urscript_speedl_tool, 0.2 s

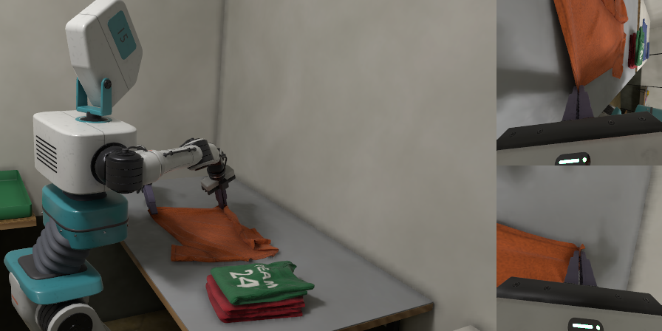R -48 697 1914, 16 87 46, 74 -42 53, 4. L -301 699 1786, 37 67 -65, 33 -74 -58, 3. Base. Camera 725, 2 27 96, 100 -8 0

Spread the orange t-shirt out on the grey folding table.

speedl(in_tool([0.004, -0.005, 0.010, -0.03, 0.02, 0.00]), a=5) # right
rq_move(244) # right
speedl(in_tool([0.000, -0.009, -0.003, 0.00, 0.00, 0.00]), a=5) # left
rq_move(255) # left
set_base([0.000, 0.000, 0.00])
